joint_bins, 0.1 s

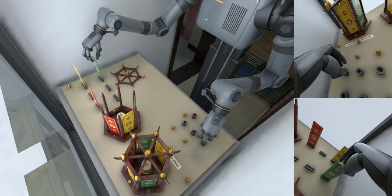R joints 16 24 5 100 23 -74 3, 626 -361 190, 9 1 -100, 100 3 9, 15, tips 16 31 124, 25 62 125, 6 63 125, -13 40 67. L joints -21 17 -18 126 -15 -74 45, 422 274 86, -1 -1 -100, -90 -43 1, 13, tips 16 -32 123, 25 -62 124, 6 -62 125, -13 -40 66. Torso joints 748. Base. Camera 827 353 748, -39 -47 -79, -80 60 4

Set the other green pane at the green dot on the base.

128 128 128 127 128 129 128 41 128 128 128 128 128 128 128 128 128 128 128 128 128 128 128 128 128 128 128 36 128 128 128 128 128 128 128 128 128 128 128 128 128 128 128 128
